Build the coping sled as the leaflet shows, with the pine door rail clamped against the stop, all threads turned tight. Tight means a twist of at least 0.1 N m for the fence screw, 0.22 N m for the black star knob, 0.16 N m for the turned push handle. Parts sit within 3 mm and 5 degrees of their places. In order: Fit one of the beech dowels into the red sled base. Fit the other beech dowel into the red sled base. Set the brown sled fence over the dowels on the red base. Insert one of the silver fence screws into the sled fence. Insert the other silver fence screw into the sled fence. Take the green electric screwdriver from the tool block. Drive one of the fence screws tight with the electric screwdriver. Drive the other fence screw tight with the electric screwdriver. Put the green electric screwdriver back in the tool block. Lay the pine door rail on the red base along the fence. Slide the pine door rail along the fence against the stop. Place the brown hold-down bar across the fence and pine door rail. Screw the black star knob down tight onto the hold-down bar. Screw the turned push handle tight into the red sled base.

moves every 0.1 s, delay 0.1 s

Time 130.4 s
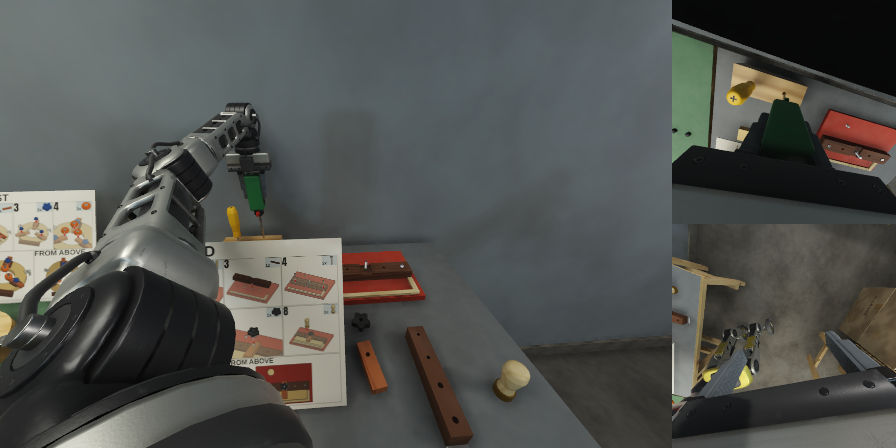C528 R616515181500600500562500421110e560484142 L439566409500600500599500514042e433530339 E552529

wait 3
L501503500
L501508500499500500500
L500512500
L500514500
L500519499
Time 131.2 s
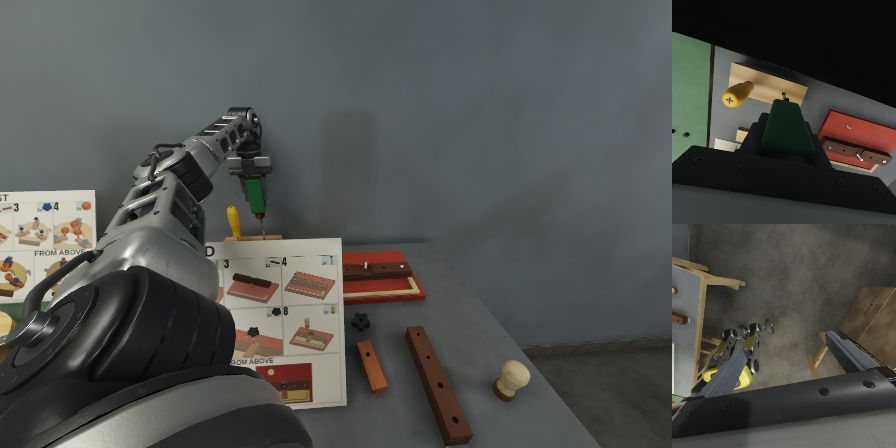C528 R616515181500600500562500421110e560484142 L439569409500600499599500514042e433531339 E552529

L500523499
L500524500
L500521500
L500515500
L500509499
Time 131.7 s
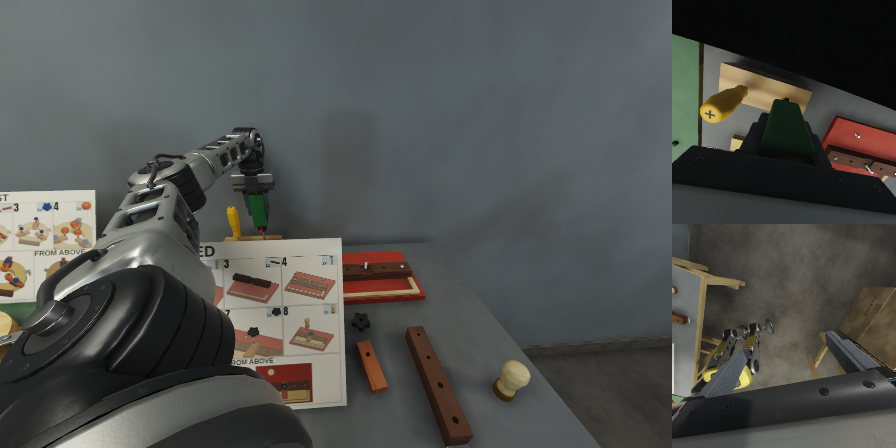C528 R616515181500600500562500421110e560484142 L439581409500600499599500514042e430535338 E552529

L500504499
L500500500
hold
hold
L500500500500500500516
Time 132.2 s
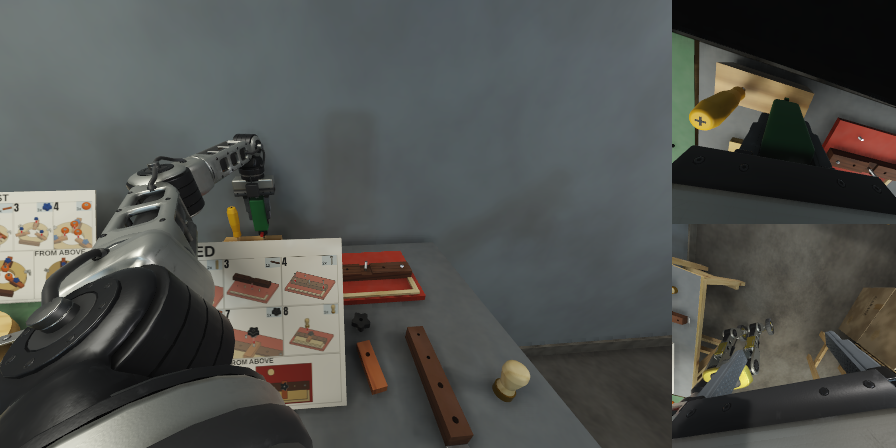C528 R616515181500600500562500421110e560484142 L439584409500600499599500514042e429536338 E552529

hold
hold
hold
L500498500
L500489500
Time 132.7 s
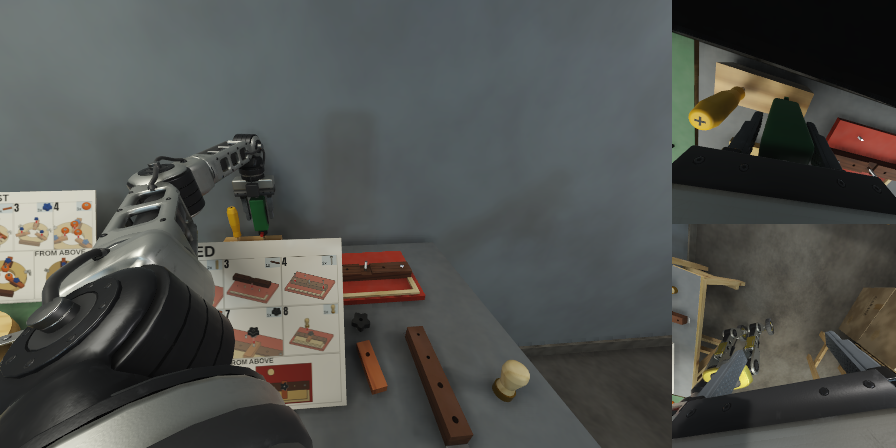C528 R616515181500600500562500421110e560484142 L439584409500600499599500514058e429536338 E552529

L500480500
L500475499
L500473499
L500470500
L502467499
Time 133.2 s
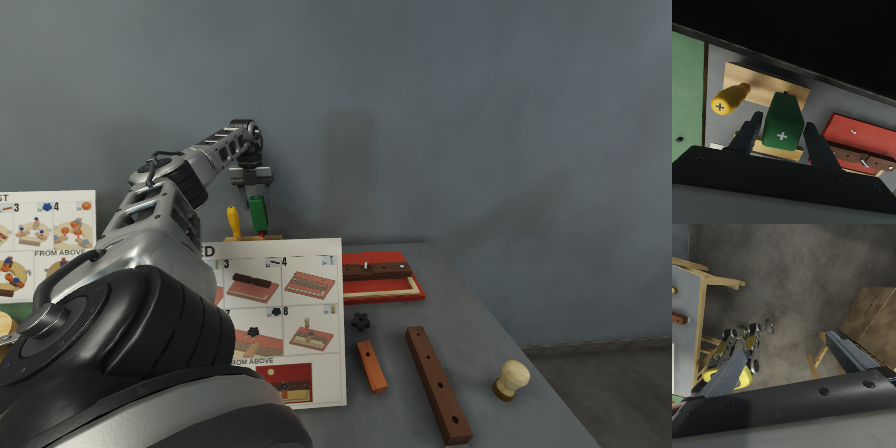C528 R616515181500600500562500421110e560484142 L439574409500600499599500515058e431533339 E552529

L510463494e506485501
L520461488
L532471481
L541485476
L545493473500500500500e491501496
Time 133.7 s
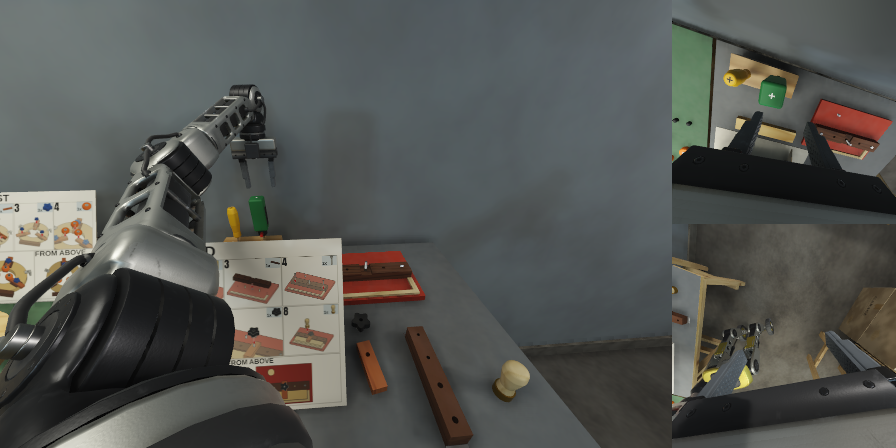C528 R616515181500600500561500421110e560484142 L447555404500600499599500514058e433528339 E552529

L546495472e493497495
L547495471e499495499
L547495471
L547495472
L547496472
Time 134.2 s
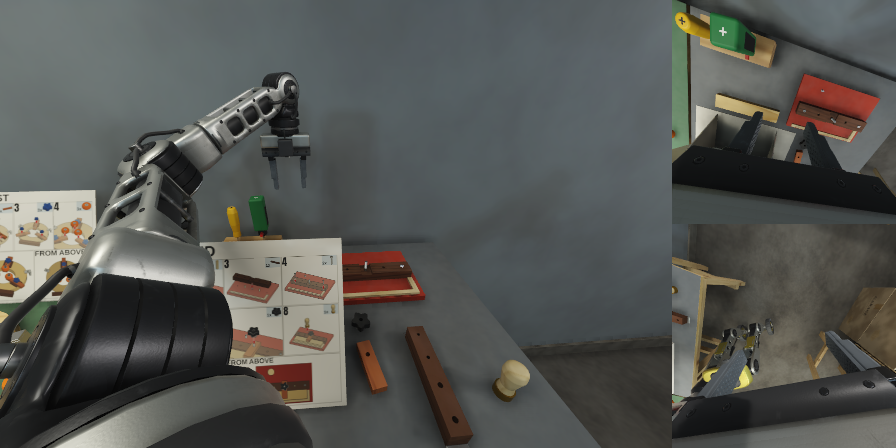C528 R616515181500600500562500421110e560484142 L471552389500600500599500514058e431527338 E552529

L548495471
L548495471
L547495472e519483504
L547496472
L547495472
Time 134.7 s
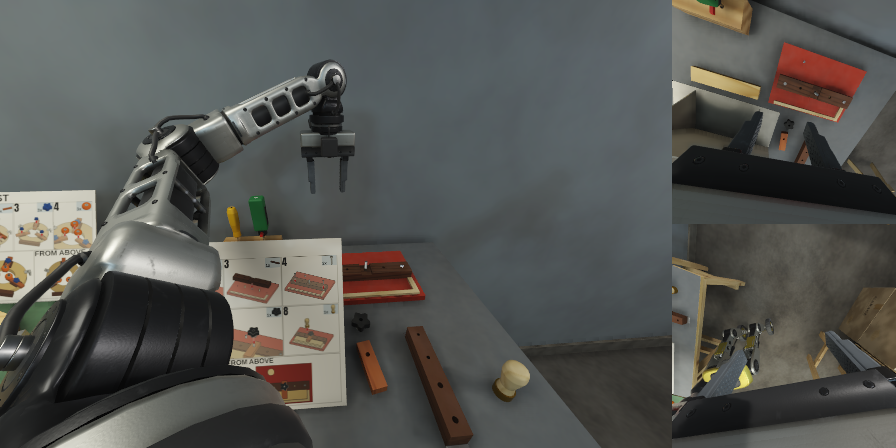C528 R616515181500600500561500421110e560484142 L496549373500600500599500514058e438521340 E552529

L547495472500500500500
L547494472
L546495473e532481500
L539496477
L530496482
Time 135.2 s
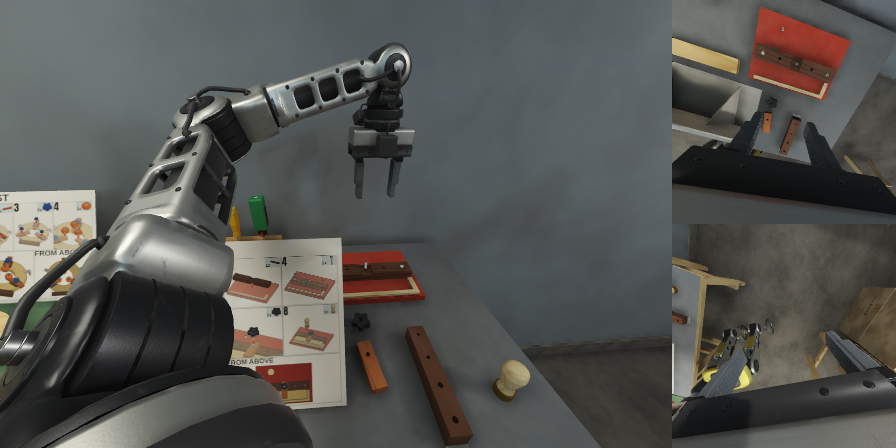C528 R616515181500600500562500421110e560484142 L521546358499600500599501514058e454511341 E552529

L516498490
L505499497
hold
hold
hold
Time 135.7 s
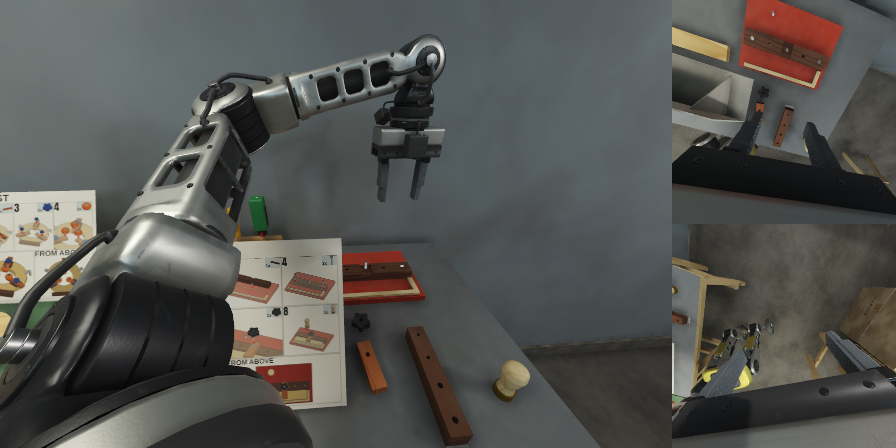C528 R616515181500600500562500421110e560484142 L529545353500600500599500514058e461508341 E552529

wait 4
B500500501
B500500506
B500500512
B500500519
B500500526
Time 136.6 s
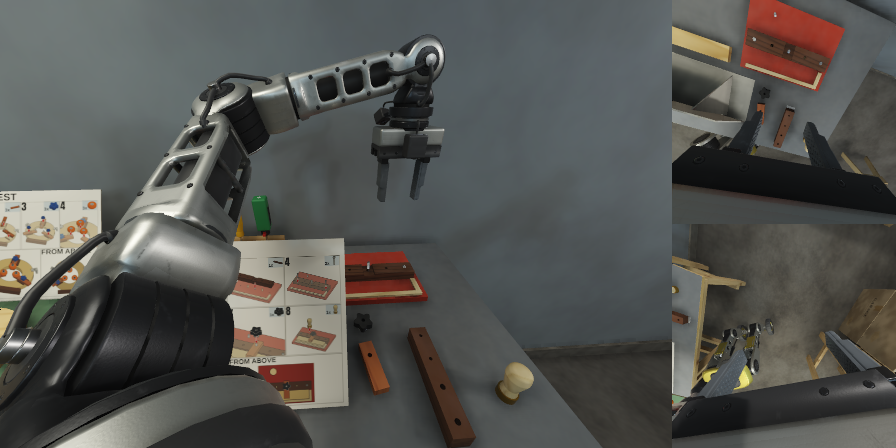C528 R616515181500600500562500421110e560484142 L529545353500600500599500514058e461508341 E552529

R500500501 L499501500 B500500532
B500500538
L499500501 B500500544
B500500549
B500500554
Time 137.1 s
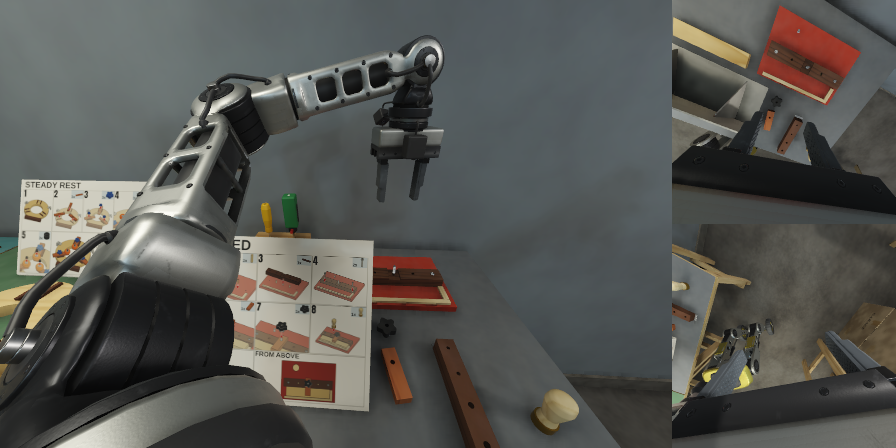C528 R616515182500600500562500421110e560484142 L529545353500600500599500514058e460509341 E552529

B500500560
R500500501 L499500500 B500500565
B500500569
B500500572
B500500575
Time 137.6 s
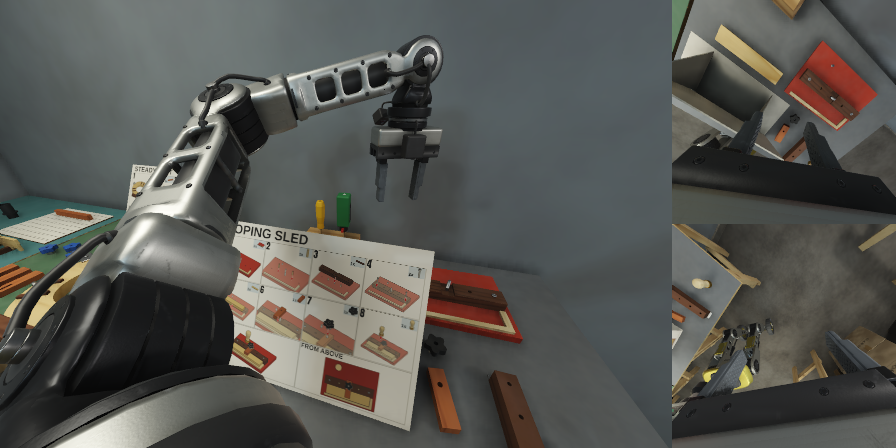C528 R616515182500600500562500421110e560483142 L528545354500600500599500514058e460509341 E552529

B500500578
B500500581
B500500583
B500500585
B500500586
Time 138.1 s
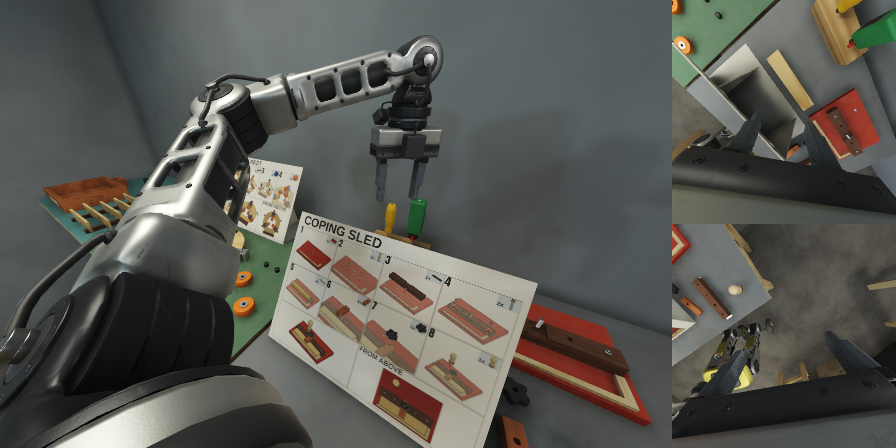C528 R616515182500600500562500421110e560483142 L528545354500600500599500514058e460509341 E552529

B500500586
B500500585
B500500585
B500500584
B500500582
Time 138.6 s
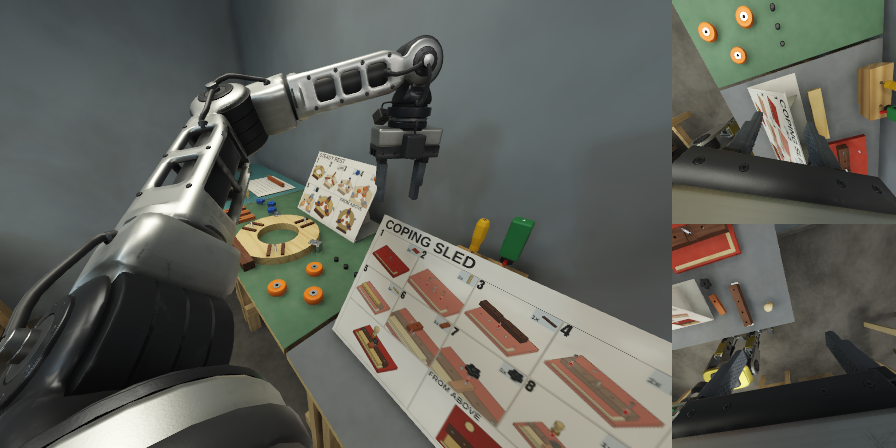C528 R616515182500600500562500421110e560483142 L528545354500600500599500514058e460509341 E552529

B500500580
B500500578
B500500575
B500500571
B500500567
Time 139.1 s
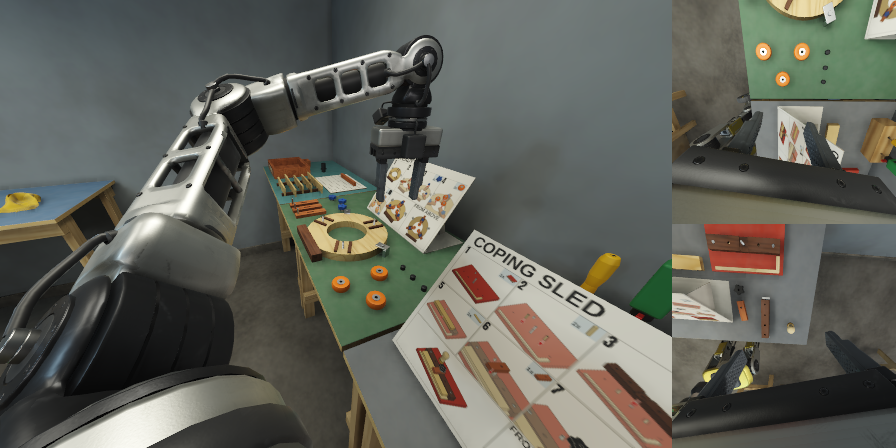C528 R616515182500600500562500421110e560483142 L528545354500600500599500514058e460509341 E552529

B500500562
B500500558
B500500553
R500500499 B500500547
L501500500 B500500541
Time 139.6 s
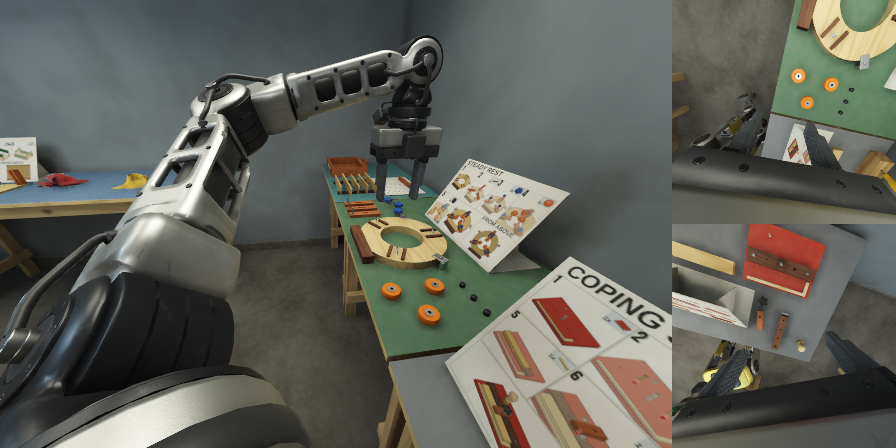C528 R616515182500600500561500421110e560483142 L528545354500600500599500514058e460509341 E552529

B500500536
B500500530
B500500523
B500500516
R500500499 L501500499 B500500510
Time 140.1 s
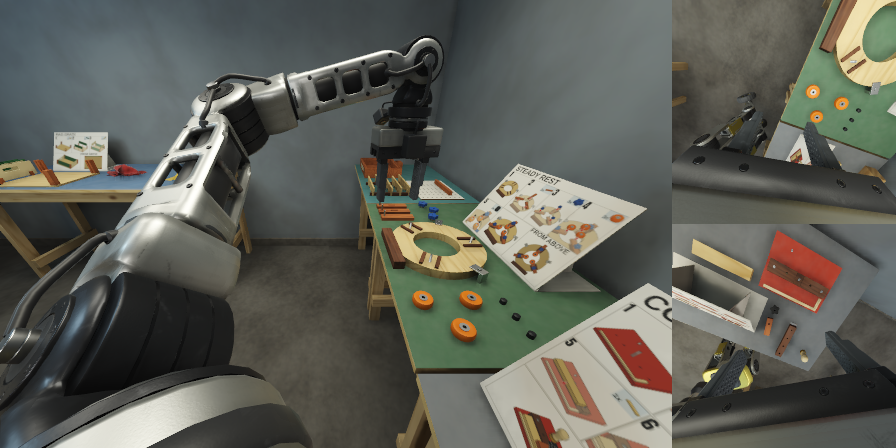C528 R616515182500600500561500421110e560484142 L529545354500600500599500514058e460509341 E552529

hold
R500500499
hold
hold
hold
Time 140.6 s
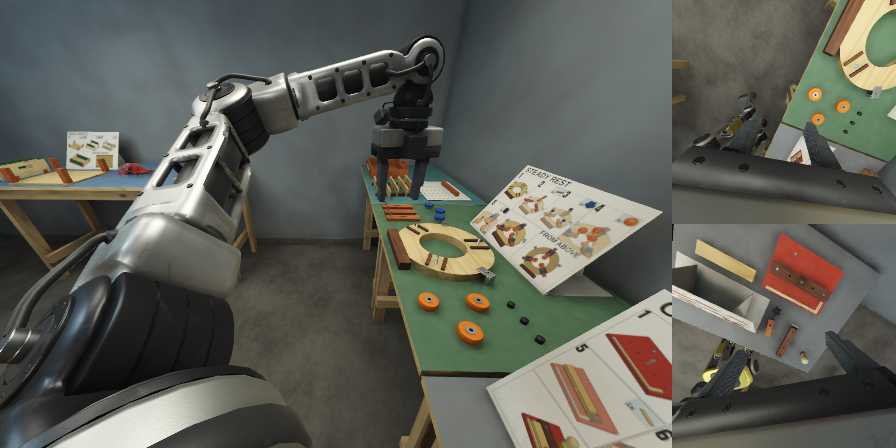C528 R616515181500600500562500421110e560484142 L529545353500600500599500514058e460509341 E552529

E498500
E482500
E455500
E422500
E391500
E367500
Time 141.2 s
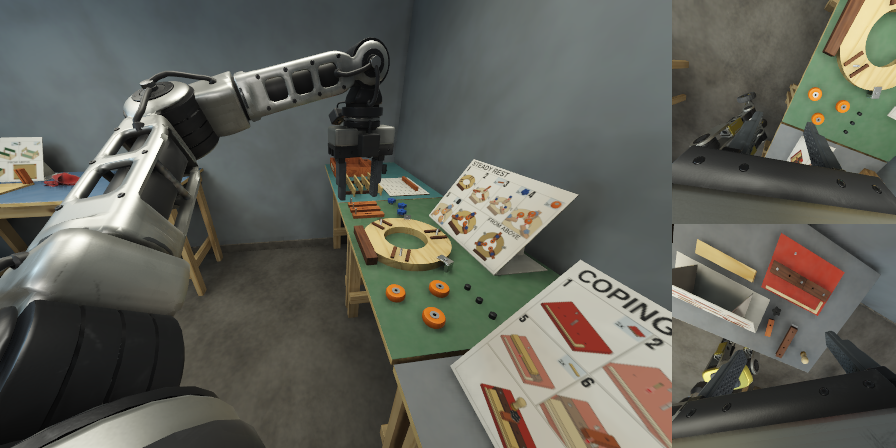C528 R623515207500600500576500436110e576484157 L502545357500600500594500535058e438509331 E540529

E353500
E351500
E362500
E384500
E415500
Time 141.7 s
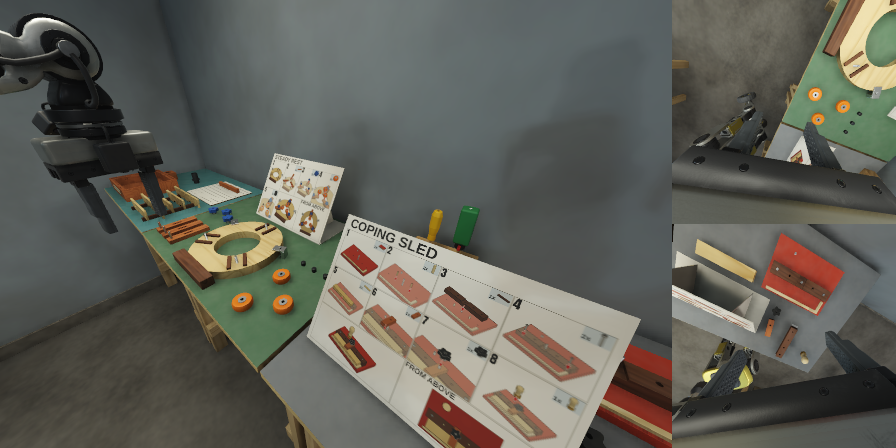C528 R602515299500600500600500506110e603484230 L411545325500600500544500590058e383509262 E496529

E450500
hold
hold
hold
hold
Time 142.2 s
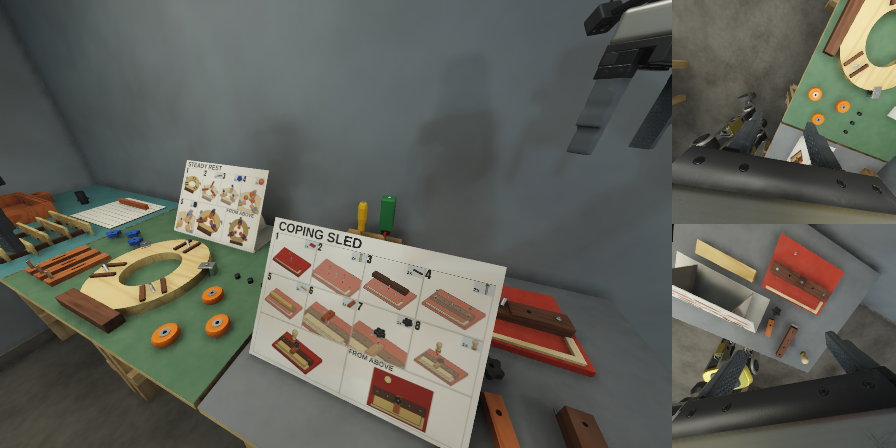C528 R583515321500600500596500529110e599484255 L391545302500600500522500597058e378509234 E483529

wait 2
R493508505500495500497
R485517511500490500491
R478525517500486500500
R473530520500483500493
R471532521500482500500e499507526
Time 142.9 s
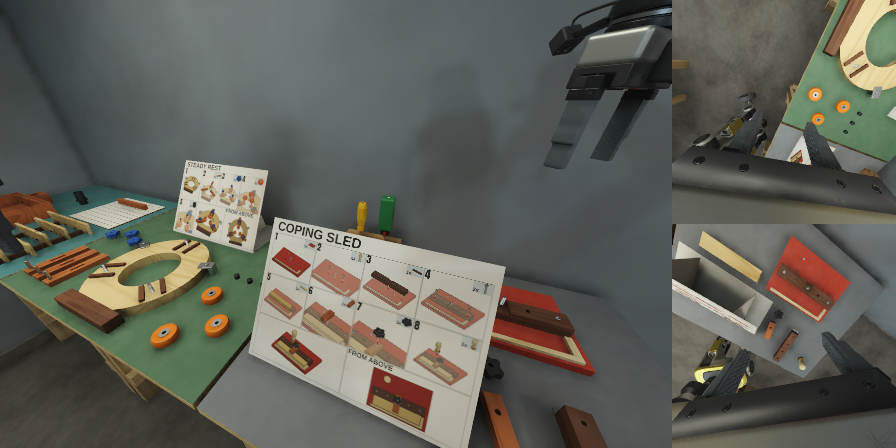C528 R577522325500600500591500541101e599485259 L391545302500600500522500597058e378509234 E483529

R471532521500482500494e499511529
R471532521500481501500
R471533522501481501494
R471535522501482500500
R472538521500482500495
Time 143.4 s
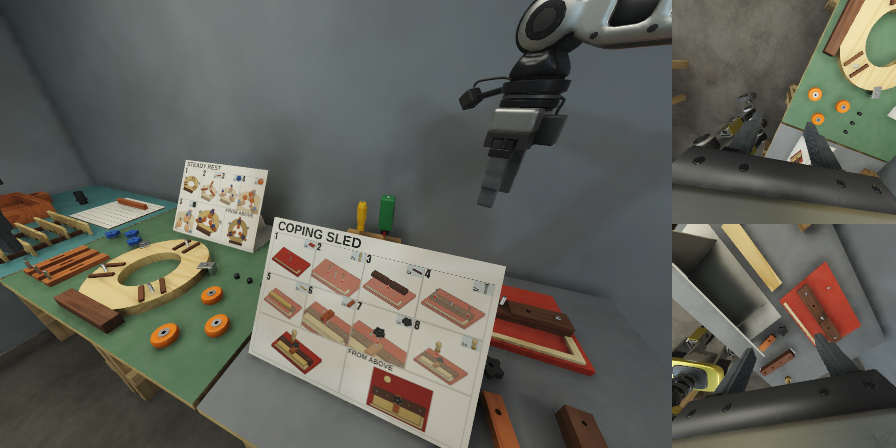C528 R562539337500600500572500569082e597488274 L391545302500600500522500597058e378509234 E483529

R473542520500483500500
R476546518501484501497
R479549516501486501500e491516528
R483551513500489500500e495523528
R487553510500492500500e495524525
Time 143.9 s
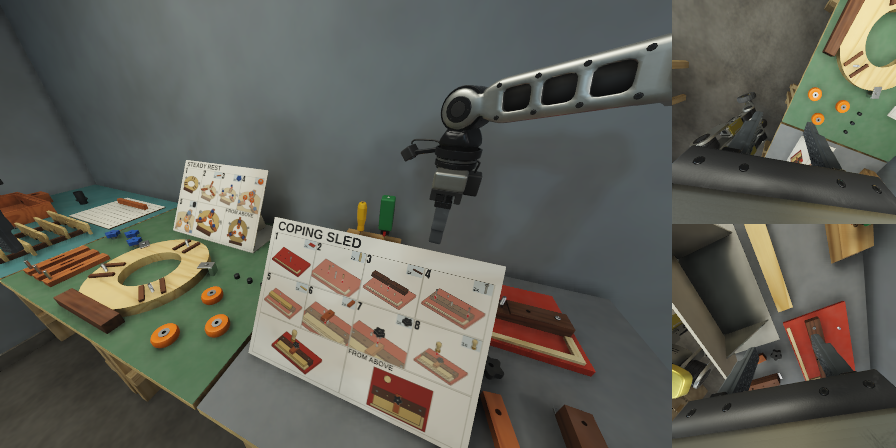C528 R548562347500600500548500588074e590494290 L391545302500600500522500597058e378509234 E483529

R491555508501494501500
R494555505501496501500
R498556502
R500556500
R500554500
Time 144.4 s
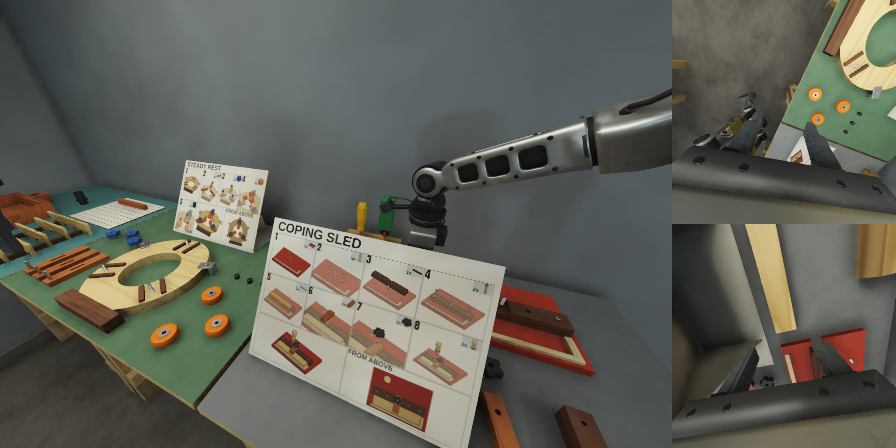C528 R544592351500600500539500592074e586506302 L391545302500600500522500597058e378509234 E483529

R500546500
R500534500
R500518500
hold
hold
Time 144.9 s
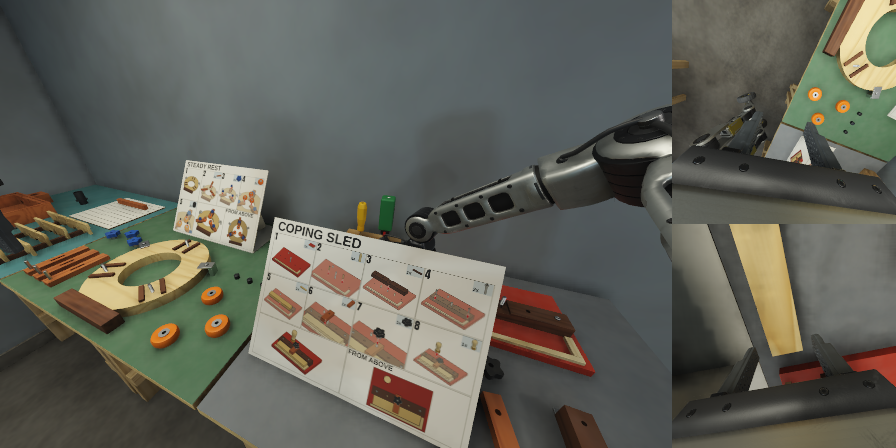C528 R544613351500600500539500592074e583515308 L391545302500600500522500597058e378509234 E483529

hold
R501508500
R501517500
R500521500
R500519500
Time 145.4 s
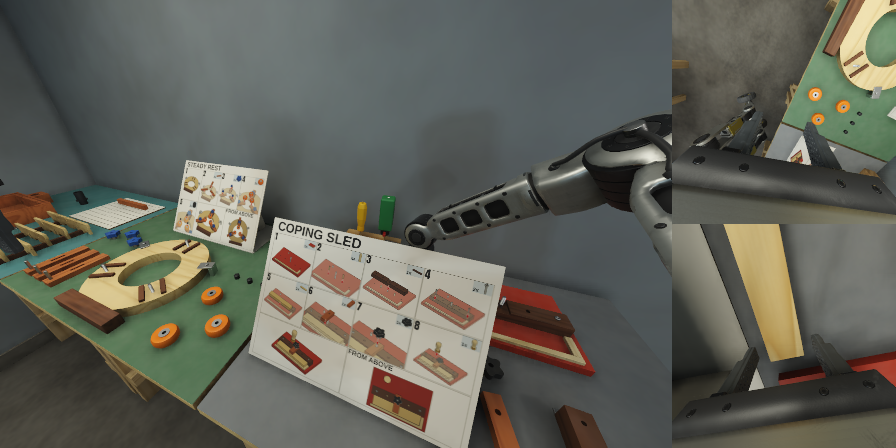C528 R544618351500600500539500592074e582516309 L391545302500600500522500597058e378509234 E483529

R500512500
hold
hold
R500499500500499500460
R500500500500499500460
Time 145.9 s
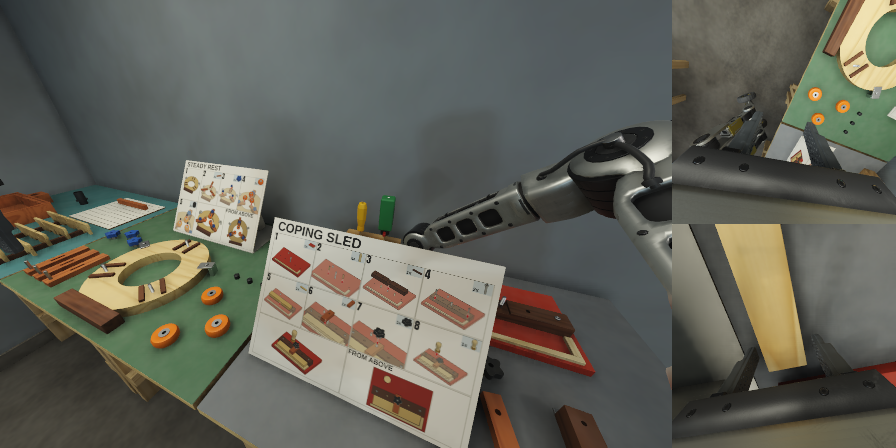C528 R544622351500600500539500592071e581519311 L391545302500600500522500597058e378509234 E483529

R500500500500500500460
R500500500500501500490
R500500500500500500490
R500500500500500500490
hold
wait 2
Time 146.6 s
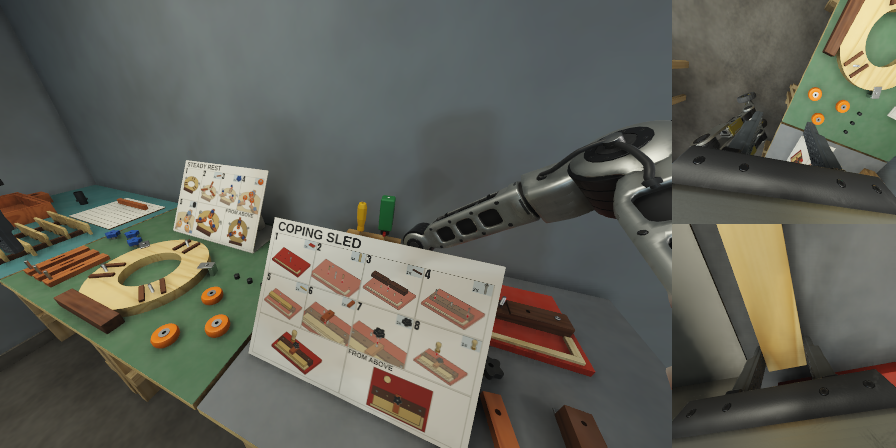C528 R544622351500600500539500592049e581519311 L391545302500600500522500597058e378509234 E483529

hold
R500489500
R502477500500501500500
R510466498500505500500
R521461494500511500500e523478478
R535466489500517500500e531481472
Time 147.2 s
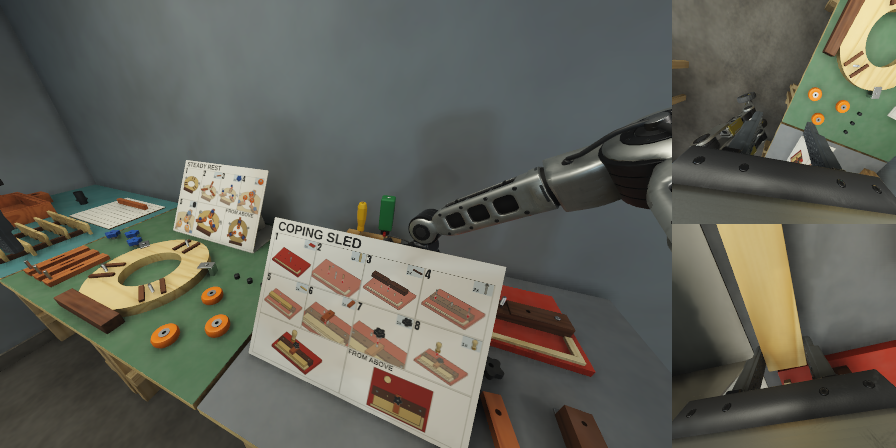C528 R547611350500600500543500590049e584515307 L391545302500600500522500597058e378509234 E483529

R545476486500522500500e536489468
R548483485500526500500
R545485486500528500500
R537489488500529500500
R529493490500530500500
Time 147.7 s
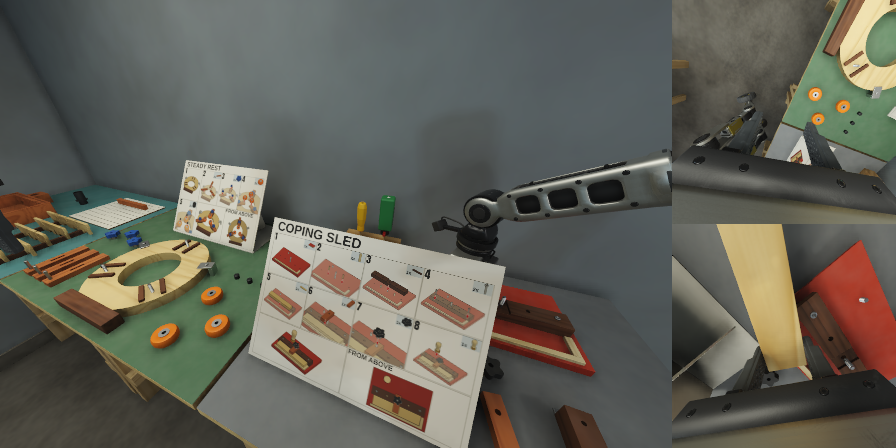C528 R570599343500600501578500562049e602509290 L391545302500600500522500597058e378509234 E483529

R523497492500531500500
R519499494500531500500e506497489
R517499494500530500500
R516498494500530500500
R515499494500530500500
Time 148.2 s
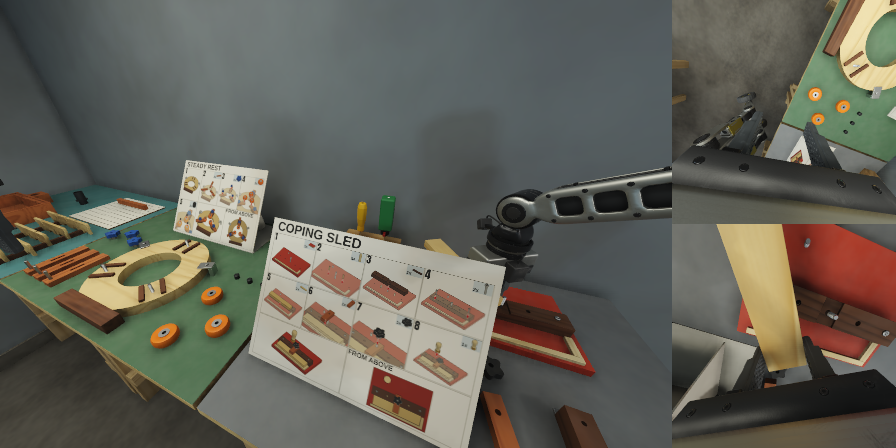C528 R581598338500600500600500510049e608509282 L391545302500600500522500597058e378509234 E483529

R514500495500530500500
R511500497500530500500e498491496
R507499498501530499500
R500498501501530499500
R494499503501530500500
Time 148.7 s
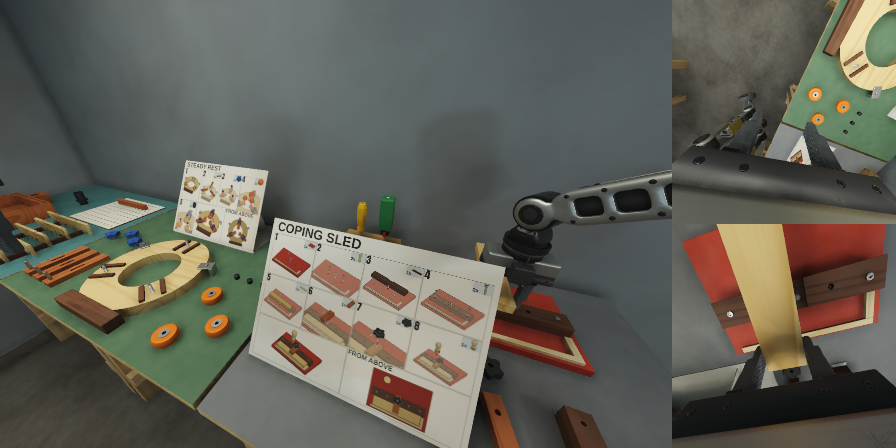C528 R587598336500600500589500454049e608506279 L391545302500600500522500597058e378509234 E483529

R490500505501530500500
R487500506500530500500e485490512
R484499507500530500500e482489514
R483499508501530500500e481490514
R481499509501530500500e480490515
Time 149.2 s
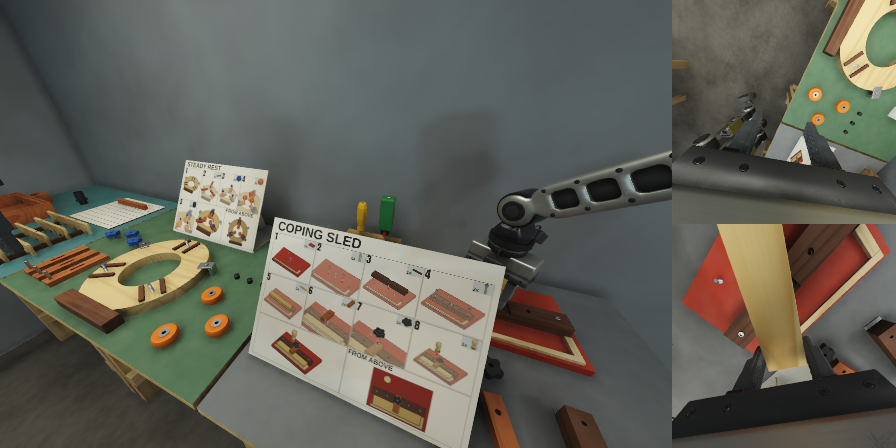C528 R580598339500600500550500414049e601501284 L391545302500600500522500597058e378509234 E483529

R479500509501530500500e480492515
R477500510501530500500e484498515
R476500511500530500500e488503514
R476499511500530500500e492507513
R477501511500530500500e491507513
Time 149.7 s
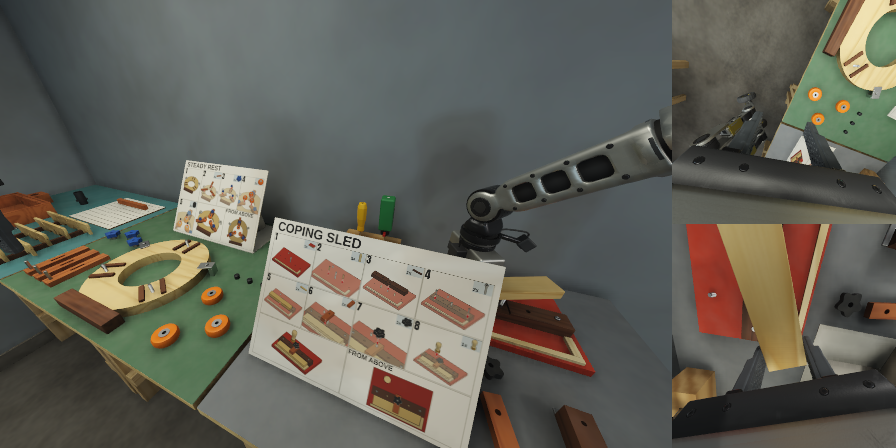C528 R568598345500600500496500400049e592499292 L391545302500600500522500597058e378509234 E483529

R480508509501525500500e490508514
R484516507501519500500e490511515
R491523504500511500500e492513514
R498524501e494512512
R501516500e497508507
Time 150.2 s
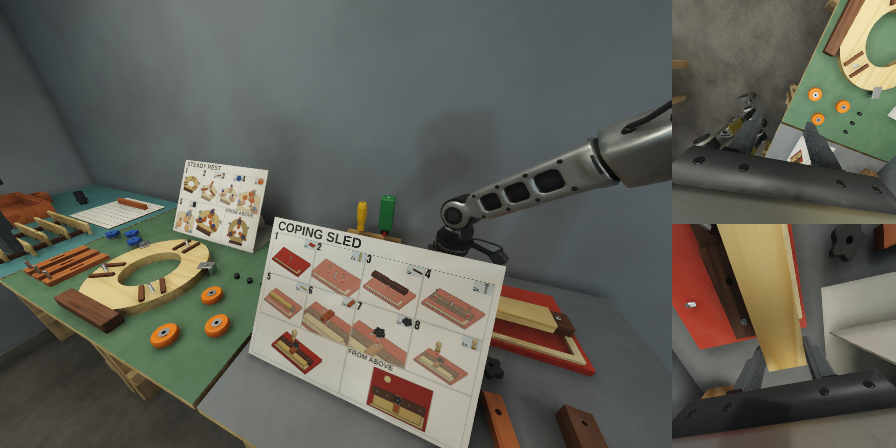C528 R560606349500600500462500408049e588504300 L391545302500600500522500597058e378509234 E483529

Re499503503
hold
R500499499500500499500
hold
hold
